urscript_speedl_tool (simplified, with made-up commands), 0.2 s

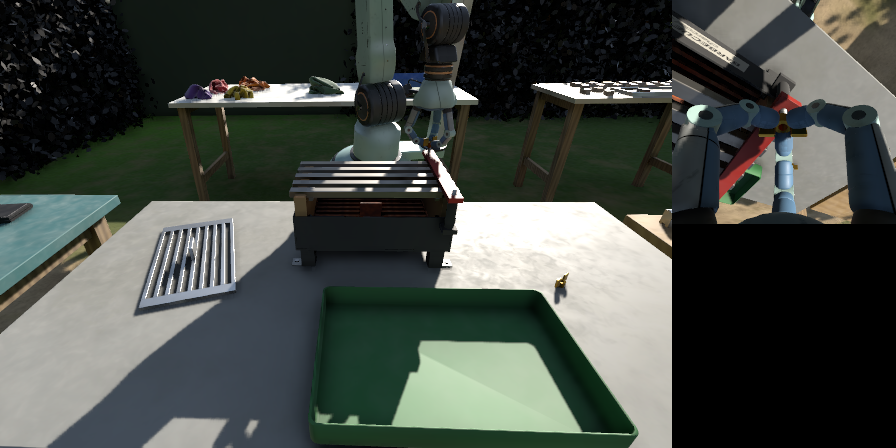R 219 254 805, 1 100 1, 100 -1 4, 11, tips 0 -14 132, 11 5 132, -13 7 133. Base. Camera 451, -1 50 87, 100 2 0

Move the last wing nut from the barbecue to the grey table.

speedl(in_tool([0.000, 0.000, -0.038, 0.00, 0.00, 0.00]), a=5)
rq_move(255)
set_thumb([0.000, 0.005, -0.006])
set_index([0.000, 0.000, -0.005])
set_middle([0.005, 0.000, -0.004])
set_base([0.000, 0.000, 0.00])
